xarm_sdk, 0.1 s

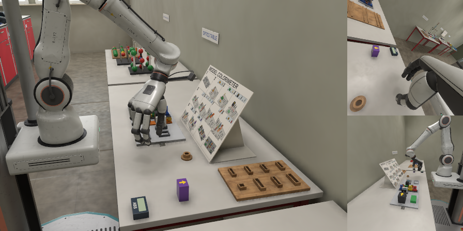R 379 -96 111, 0 1 -100, -71 -70 -1, 60, tips 21 26 177, 33 107 178, 9 107 178, -14 57 94, -30 55 85. Base. Camera 245 -1022 592, 21 89 -40, 97 -23 -1
arm.set_servo_cartesian([378.9, -96.2, 111.3, -179.6, 0.6, -45.5])
arm.set_gripper_position(373)
arm.move_thumb(21.5, 25.9, 176.6)
arm.move_index(33.5, 106.6, 177.6)
arm.move_middle(8.8, 107.4, 177.7)
arm.move_ring(-14.0, 57.2, 93.9)
arm.move_little(-30.1, 55.2, 84.9)
base.move(0.0, 0.0, 0.0)

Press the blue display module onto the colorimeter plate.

arm.set_servo_cartesian([362.5, -147.5, 108.0, -180.2, 0.2, -54.0])
arm.set_gripper_position(374)
arm.move_thumb(21.6, 25.7, 176.6)
arm.move_index(33.4, 106.7, 177.6)
arm.move_middle(8.7, 107.1, 177.6)
arm.move_ring(-14.1, 57.4, 93.4)
arm.move_little(-30.5, 55.5, 84.4)
base.move(0.0, -0.1, 0.0)
